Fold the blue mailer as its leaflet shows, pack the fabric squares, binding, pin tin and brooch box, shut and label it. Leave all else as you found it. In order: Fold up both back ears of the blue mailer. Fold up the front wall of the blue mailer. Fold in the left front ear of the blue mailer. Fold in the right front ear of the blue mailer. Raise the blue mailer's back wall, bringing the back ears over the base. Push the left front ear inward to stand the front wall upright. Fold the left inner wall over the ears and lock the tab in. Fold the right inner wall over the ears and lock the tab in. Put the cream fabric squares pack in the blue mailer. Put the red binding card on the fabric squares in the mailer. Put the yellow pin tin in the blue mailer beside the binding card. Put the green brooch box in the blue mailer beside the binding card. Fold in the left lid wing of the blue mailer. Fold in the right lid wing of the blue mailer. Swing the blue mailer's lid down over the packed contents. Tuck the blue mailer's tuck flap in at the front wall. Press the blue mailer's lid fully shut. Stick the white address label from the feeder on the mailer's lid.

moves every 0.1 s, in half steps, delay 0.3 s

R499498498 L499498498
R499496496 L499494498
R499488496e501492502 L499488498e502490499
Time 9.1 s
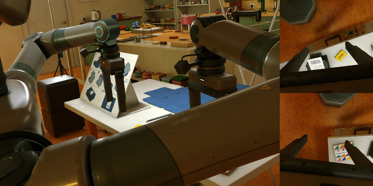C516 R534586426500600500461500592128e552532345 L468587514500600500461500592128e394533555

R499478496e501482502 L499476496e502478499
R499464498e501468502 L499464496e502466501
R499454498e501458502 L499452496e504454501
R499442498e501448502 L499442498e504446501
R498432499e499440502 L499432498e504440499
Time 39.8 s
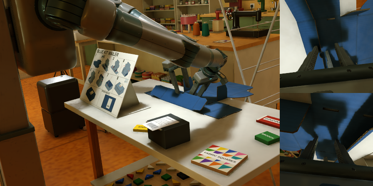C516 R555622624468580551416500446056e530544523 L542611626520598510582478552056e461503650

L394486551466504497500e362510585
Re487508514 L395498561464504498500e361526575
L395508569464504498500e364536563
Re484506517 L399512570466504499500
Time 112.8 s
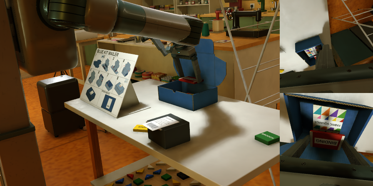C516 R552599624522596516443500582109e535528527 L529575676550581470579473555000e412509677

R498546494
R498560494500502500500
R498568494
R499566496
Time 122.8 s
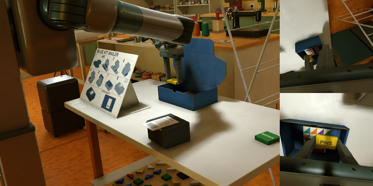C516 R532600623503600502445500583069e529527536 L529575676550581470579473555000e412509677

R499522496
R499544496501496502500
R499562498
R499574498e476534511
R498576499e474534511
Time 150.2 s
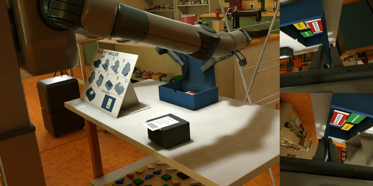C516 R567586618456558569420509441011e543536505 L549583642550559436582492557025e433528665

R490500488511494488500 L474410547510498507500
R490500488515494485500 L498420515514498513500
R488502487516496483500 L516428483516498514500
R485504485517496481500 L527442447519498515500
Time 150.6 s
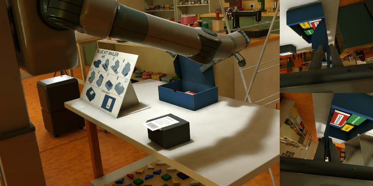C516 R566586617457557570421515440011e543538502 L540571653550560438582491557025e425521671

R483504484519498478500 L528454421521498515500e541438490
R481506483520498476500 L528462407521496515500e544436487
R481506483520498474500 L524468402521496515500
R481508485520498474500 L519476399521496515500
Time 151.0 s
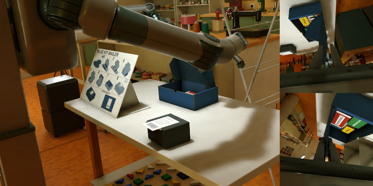C516 R564587616461555574425527440011e543541495 L542560651546569444582492557025e426511672

R481508485520498474500 L512484397519496515500
R484510486520498474500 L504496395519498515500
R484510486520500474500e487530460 L497506393519498515500e552454471
R486510487517500479500 L493512394519498515500
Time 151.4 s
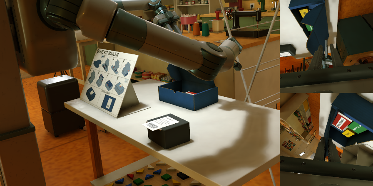C516 R562588614468551580430544444011e542547486 L546556636541578453581492558025e432501671

R489508491514500482500 L493512400518496514500
R492504494 L491512417516498512500
L493508440510498507500
L495504466507500504500
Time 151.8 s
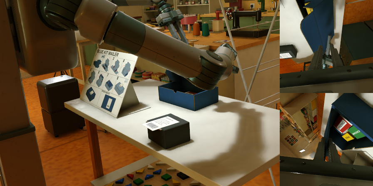C516 R559590612475547585436558449011e540552478 L546557619535586463581493559025e439493667

hold
hold
L497498497
hold
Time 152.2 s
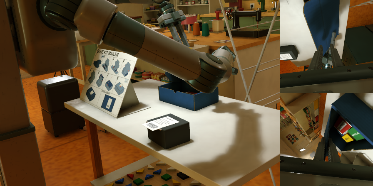C516 R559590611476546586438561451011e539553476 L545558610531590469580493559025e445488663

hold
L494508493498500501476
L492518488
L489528482500500500500
L483534478
R495500497501498498500 L476536474503502495500e497508503
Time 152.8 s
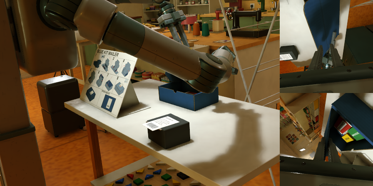C516 R559590611477545586438561451011e539554476 L545558609531590469580493559023e445488662

L467538472504500493500e491508507
R495502497504500493500 L463542473506500492500
R495502497506500490500 L463550473506500492500
R495502497509502489500 L466556474504502493500
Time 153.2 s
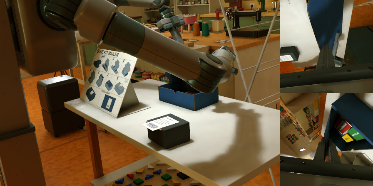C516 R559590611476545586438561451011e539554476 L543564606531590469580492559000e445490663

R495500495511502488500 L469562478505502495500
R493502496511502488500 L474568480505500495500
R492502494513502486500 L477572484507500494500e502536501
R490504494515500485500e489518491 L485572490506500492500e504538499
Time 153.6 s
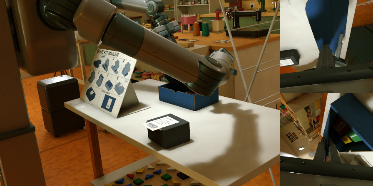C516 R558592611478544587443566452011e538556474 L538570602536589472580486559000e443492664

R490506493516500483500e479530485 L490572494506500492500e505540496
R488508493516500483500e473536487 L498574501506500492500
R488510493517500481500 L506574507508500492500
R486512494517500481500 L512570511508500492500
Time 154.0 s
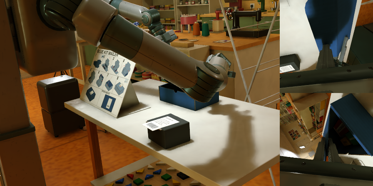C516 R557593610483540590449574457011e536559471 L535580600540588474579481558000e442496665

R486512494519498478500 L514566513507500494500
R486514494519498478500 L509560510
R486514494519498478500 L504554507
R488512493517498481500 L501544504
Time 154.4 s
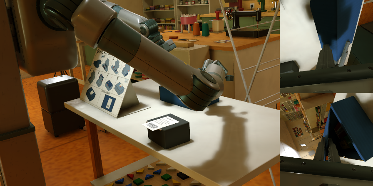C516 R556596609488534593458584464011e531565468 L535591600544587477578475557000e442503665

R488510493514498484500 L501532502
hold
L501512504
hold
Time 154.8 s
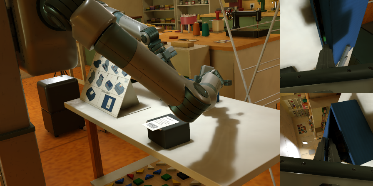C516 R555599608492526596470591473011e524573467 L536599601545587478578473556000e443508664

hold
hold
hold
L491488496500500500500
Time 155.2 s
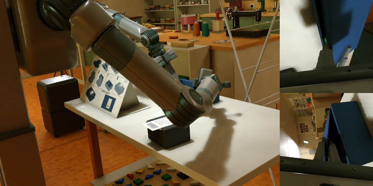C516 R555599608493523597474594476011e521576466 L536601601545587478578474557000e443510663

L480472487499500502500
L477448486496500507500
L483428490494500508500e498446507
L491426505493500510500
L500434523493500510500
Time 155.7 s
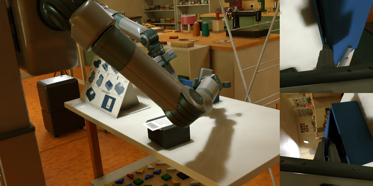C516 R555599608493523597474594476011e521576466 L535600600544587478578474557000e443510664

L507454546493500510500
L514474565493500510500
L515496568493500510500
L512512559493500510500
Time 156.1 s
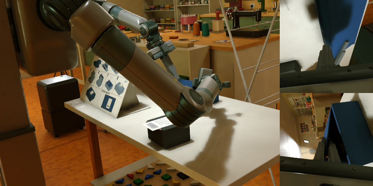C516 R554599608492523597473593476011e521576466 L533590600540588475579480557000e442501665

L507522540494500508500
L502520520
L500514508
hold
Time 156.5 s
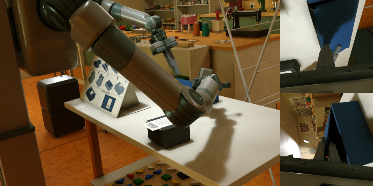C516 R554599608492523597473593476011e521576466 L536588610535589471580487558000e440501666

hold
hold
hold
hold
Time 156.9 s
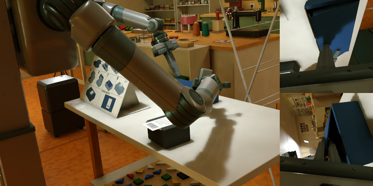C516 R554599608492523597473593476011e521576466 L536591613533589470581490558000e440503666

hold
L498500501
hold
hold
R498498499500500500515
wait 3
R499496496
R501490473
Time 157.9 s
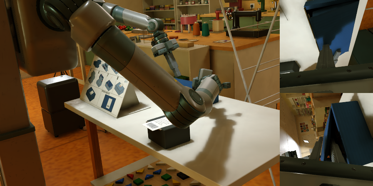C516 R554600608492523597473593476026e521576466 L536591613533589470581490558000e440504666

R505484443
R507476409e502484418
R508470388e499478401
R506468376e494474391 L497502497
R499464380e490476393 L497508497
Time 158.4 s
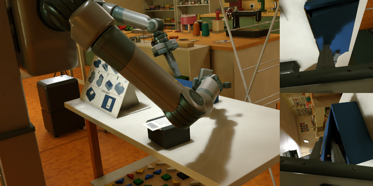C516 R554599605492523597473593476026e521576463 L536591613533589470581490558000e440504666

R471466406e490476405 L494516493
R443464437499500504500 L492524492
R409466464498502507500 L490528493
R386470470497502511500 L490532493
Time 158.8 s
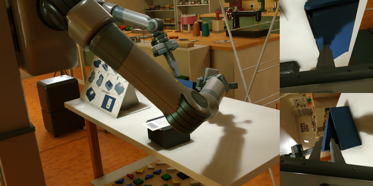C516 R555594586492523597473593476026e521572446 L536591613533589470581490558000e440504666

R377476456497502511500e504448426 L490534493
R381482432497502513500 L490536493
R392490406496504514500 L492536494
R402496388496504516500 L492536494
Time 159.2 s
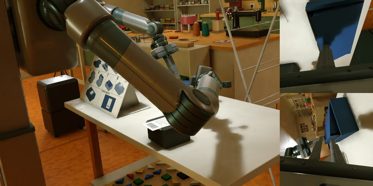C516 R544589578493524597470592475026e520566433 L535595612533589470581490558000e440506666

R412500379496504516500 L495532495
R418500378496502516500 L495528497e509514493
R428502385496502514500 L496520499
R440502397495502512500 L496516499
